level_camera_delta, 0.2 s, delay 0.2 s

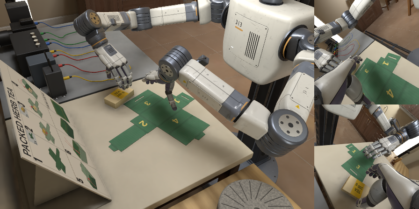R -138 572 853, 0 100 0, 82 0 -57, 80, tips 15 -1 125, 21 94 125, 4 94 125, -12 95 122, -28 95 107. L 27 577 754, 1 100 0, 38 0 -92, 96, tips 15 36 106, 21 -130 107, 4 -130 108, -13 -131 105, -30 -123 86. Base. Camera 1462, 0 63 78, 100 -1 0

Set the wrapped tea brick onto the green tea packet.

R500502499500500500501t500500500i500500499m500500500r500500500l500500500 L490511519500509501500t500501500i500500500m500500500r500500500l500499498
